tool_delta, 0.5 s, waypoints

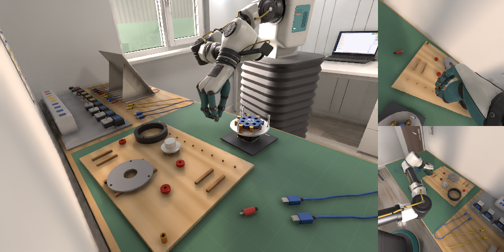R 58 245 505, 0 100 0, -79 0 -62, 3, tips 15 37 124, 24 54 126, 6 55 125, -10 43 56, -22 42 51. Base. Camera 387, -4 48 88, 100 9 0

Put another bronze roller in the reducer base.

R498500499500500500497t501508497i499495498m499496498r500500500l500500500 B412525501
